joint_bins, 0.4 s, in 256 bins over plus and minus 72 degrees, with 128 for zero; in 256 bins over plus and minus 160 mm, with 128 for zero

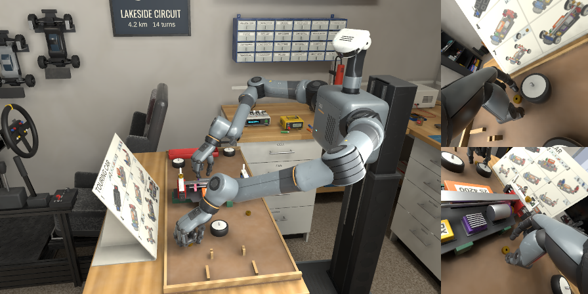R joints 75 57 -89 107 54 -42 51, 613 -58 53, 0 -1 -100, 85 53 0, 18, tips 17 22 123, 26 70 125, 6 44 75, -13 40 67. L joints 69 71 -91 93 48 -46 80, 678 330 25, 0 -1 -100, -96 -30 0, 23, tips 17 -19 123, 26 -73 124, 6 -44 74, -13 -40 66. Torso joints 655. Base. Camera 670 1166 737, -10 -91 -41, -99 10 1

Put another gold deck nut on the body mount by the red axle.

127 128 128 128 127 128 128 46 128 128 128 128 128 128 128 128 128 128 128 128 133 131 127 131 133 126 125 22 128 116 127 127 137 127 128 128 125 128 128 127 130 128 128 128
